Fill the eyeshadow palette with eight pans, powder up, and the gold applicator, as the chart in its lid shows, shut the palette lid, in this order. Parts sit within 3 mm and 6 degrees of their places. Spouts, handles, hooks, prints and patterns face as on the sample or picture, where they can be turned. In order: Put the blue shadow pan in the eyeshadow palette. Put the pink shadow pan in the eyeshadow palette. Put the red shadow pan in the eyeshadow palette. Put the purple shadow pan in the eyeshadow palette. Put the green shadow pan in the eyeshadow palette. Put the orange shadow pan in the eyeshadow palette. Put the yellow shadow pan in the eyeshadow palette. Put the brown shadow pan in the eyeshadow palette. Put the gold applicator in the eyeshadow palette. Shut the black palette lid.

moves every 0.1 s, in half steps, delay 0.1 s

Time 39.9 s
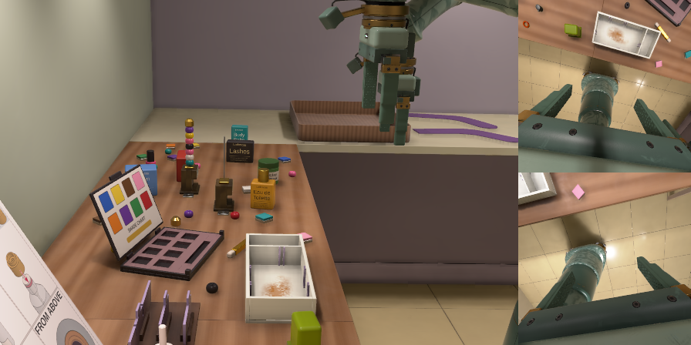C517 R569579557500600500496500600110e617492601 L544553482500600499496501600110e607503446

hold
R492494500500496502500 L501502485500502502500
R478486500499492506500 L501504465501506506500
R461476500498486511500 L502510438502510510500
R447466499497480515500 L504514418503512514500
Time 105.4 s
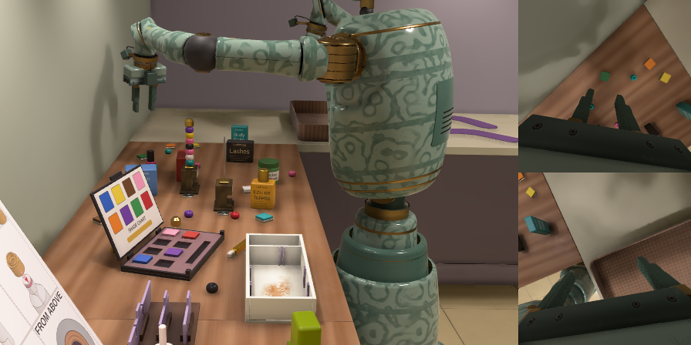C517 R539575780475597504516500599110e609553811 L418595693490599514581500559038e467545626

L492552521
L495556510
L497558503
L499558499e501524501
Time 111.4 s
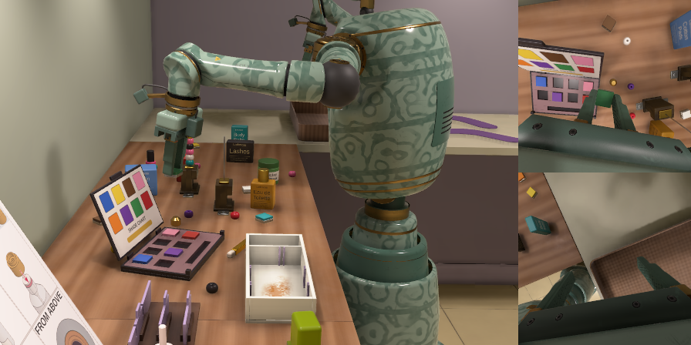C517 R539575780475597504516500599110e609553811 L458599552484599507535499594028e537551549

L526510408497488500500e518510499
L520522427497490500500
L515532448500492500500
L510540469
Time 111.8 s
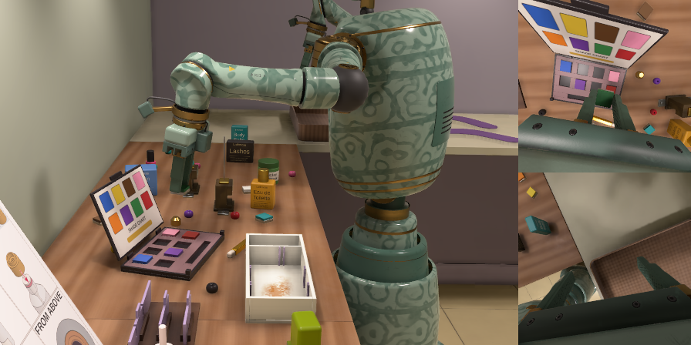C517 R539575780474597504516500599110e610553811 L463603535484599505527499596028e542553549

L506542480
L503544489
L502546493e500524503
L501548499
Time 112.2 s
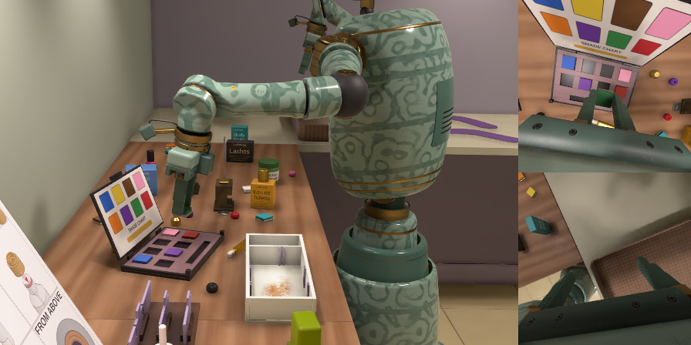C517 R539575780475597504516500599110e609553811 L464612530484599505526499597028e542556549

L500546500
L500542500
L500534500
L501520501499500501500
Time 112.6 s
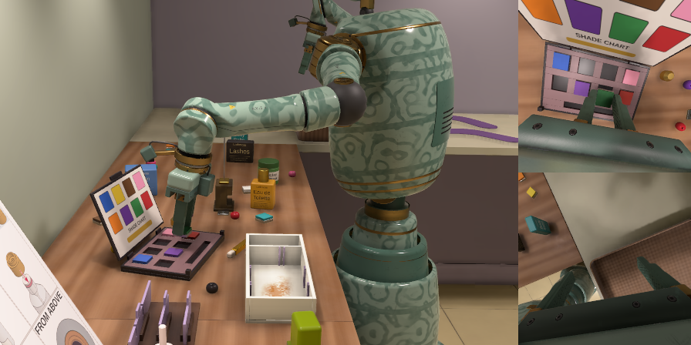C517 R539575780475597504516500599110e609553811 L464622530484599505526499597028e541560550

hold
hold
hold
L501504499
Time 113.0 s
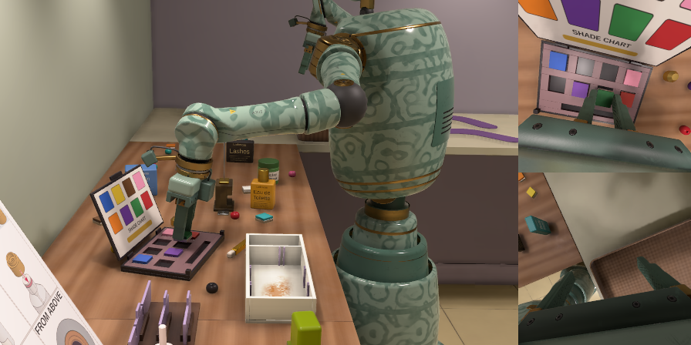C517 R539575780475597504516500599110e609553811 L464624531483598504526500597028e542561550

L501510499
L500510500
L500508500
L500506500
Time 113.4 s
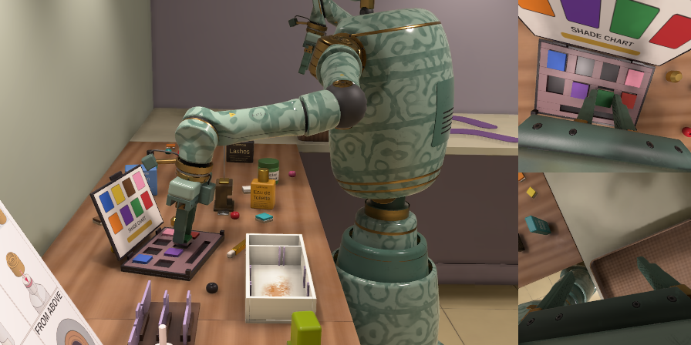C517 R539575780475597504516500599110e609553811 L464626530483598504526500597028e542561550

L499506501
L499508501
L500508500
hold
